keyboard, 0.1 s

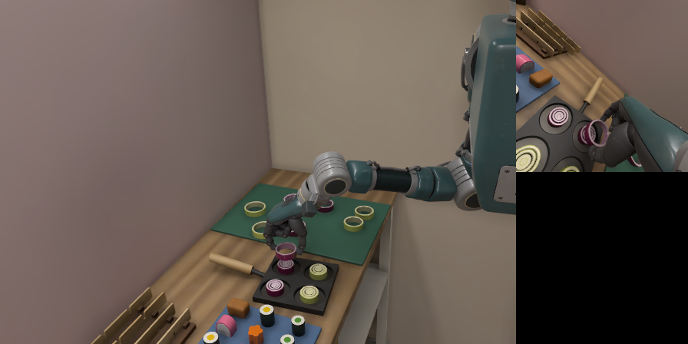R 11 594 819, -1 100 2, -92 -1 38, 31, tips 15 15 124, 15 78 125, 7 43 72, -10 40 65, -21 39 59. Base. Camera 660, -4 43 90, 100 9 0

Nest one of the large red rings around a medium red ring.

> x2
